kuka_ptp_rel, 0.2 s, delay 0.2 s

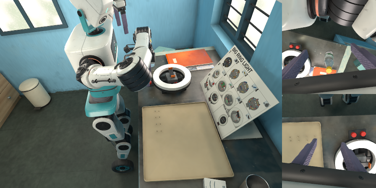R joints 123 41 -101 130 -64 83 -82, 304 -130 194, 0 1 -100, 22 98 1, 71. L joints 133 59 -69 132 -30 111 -69, 184 222 342, 0 0 -100, -35 94 0, 128. Torso joints 404. Base. Camera 294 -822 789, -4 70 -71, 99 -6 -11

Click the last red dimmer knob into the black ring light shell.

R: PTP_REL {A1 0.93, A2 2.17, A3 -0.20, A4 0.37, A5 0.56, A6 1.07, A7 -1.55}
R: GRIP(77.2)
